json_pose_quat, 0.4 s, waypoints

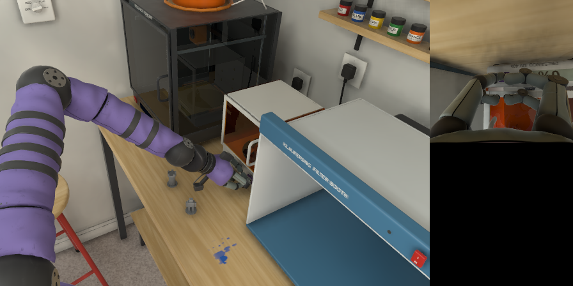R 628 -247 37, 44 -65 -62, 82 57 0, 0, tips 0 0 147, 18 11 108, -18 11 109, -18 -11 109. Camera -126 -309 742, 78 16 -61, 24 -97 5
{"arm": {"position": [0.628, -0.247, 0.037], "rotation": [0.386, 0.419, 0.797, -0.203], "gripper": 0.000, "thumb": [0.000, 0.000, 0.147], "index": [0.018, 0.011, 0.108], "middle": [-0.018, 0.011, 0.109], "ring": [-0.018, -0.011, 0.109]}}

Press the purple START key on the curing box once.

{"arm": {"position": [0.634, -0.253, 0.035], "index": [0.018, 0.012, 0.109]}}
